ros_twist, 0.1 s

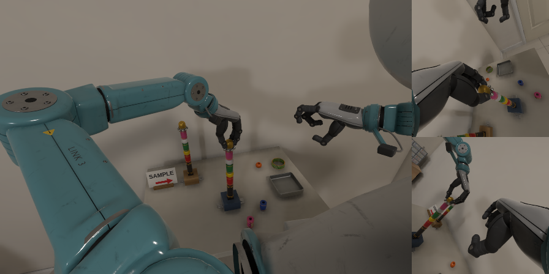R 486 -78 312, 44 43 -79, 55 56 62, 30, tips 16 16 107, 16 78 107, 6 44 74. L 524 131 280, -1 0 -100, -58 82 1, 16, tips 16 -31 124, 25 -63 126, 6 -61 125. Base. Camera 23 213 635, 84 -3 -55, -9 -99 -9

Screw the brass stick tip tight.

right_twist: {linear: {x: 0.000, y: 0.000, z: 0.000}, angular: {x: 0.00, y: 0.00, z: 0.00}}
right_gripper: {position: 0.030}
right_thumb: {thumb_x: 0.000, thumb_y: 0.000, thumb_z: 0.000}
right_index: {index_x: 0.000, index_y: 0.000, index_z: 0.000}
right_middle: {middle_x: 0.000, middle_y: 0.000, middle_z: 0.000}
left_twist: {linear: {x: -0.005, y: 0.007, z: 0.000}, angular: {x: 0.00, y: 0.00, z: -1.76}}
left_gripper: {position: 0.001}
left_thumb: {thumb_x: 0.000, thumb_y: 0.000, thumb_z: 0.000}
left_index: {index_x: 0.000, index_y: 0.000, index_z: 0.000}
left_middle: {middle_x: 0.000, middle_y: 0.000, middle_z: 0.000}
cmd_vel: {linear: {x: 0.000, y: 0.000}, angular: {z: 0.00}}
